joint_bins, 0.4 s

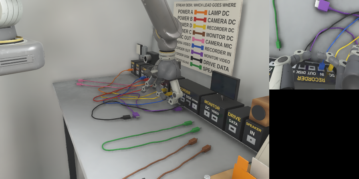R joints 51 52 30 102 -49 39 -89, 559 -250 906, 6 1 -100, 17 99 2, 15, tips 0 -19 158, 30 122 160, 0 19 160, -30 124 158. Torso joints 878. Base. Camera -112 -824 1267, 62 71 -34, 75 -66 0

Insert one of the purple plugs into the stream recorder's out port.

124 136 123 124 125 124 130 16 128 128 127 128 127 129 128 124 126 128 126 128 128 128 128 128
